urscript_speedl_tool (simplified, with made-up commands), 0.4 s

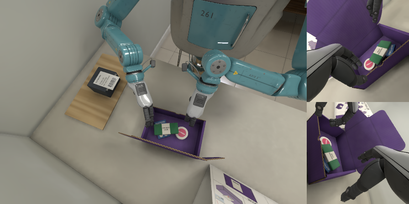R -90 523 165, -16 94 -31, 40 -23 -89, 96, tips 15 -12 123, 22 106 124, 4 106 125. L 92 540 156, -1 100 0, 34 1 94, 28, tips 15 -24 124, 21 -67 125, 4 -68 125. Base. Camera 657, -10 93 37, 99 10 0

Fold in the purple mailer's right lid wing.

right: speedl(in_tool([-0.084, -0.103, -0.028, -0.38, -0.31, -0.55]), a=5)
right: rq_move(0)
right: set_thumb([0.000, 0.000, 0.000])
right: set_index([0.000, 0.000, 0.000])
right: set_middle([0.000, 0.000, 0.000])
left: speedl(in_tool([0.010, 0.003, 0.023, -0.02, 0.00, -0.07]), a=5)
left: rq_move(179)
left: set_thumb([-0.001, 0.016, 0.005])
left: set_index([0.000, -0.011, 0.001])
left: set_middle([0.001, -0.005, 0.001])
set_base([0.000, 0.000, 0.000])
